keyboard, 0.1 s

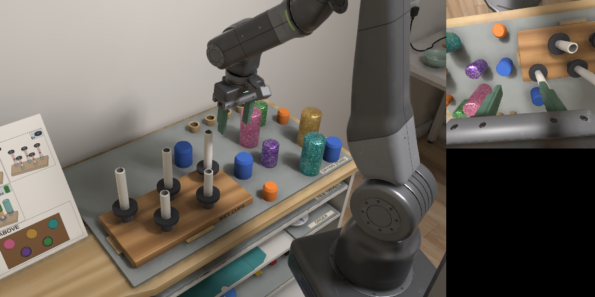R 48 635 912, -5 100 6, -80 -1 -60, 64. Base. Camera 839, 2 62 79, 100 -3 0

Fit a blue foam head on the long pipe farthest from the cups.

> d6 f19 w8 k1 l1
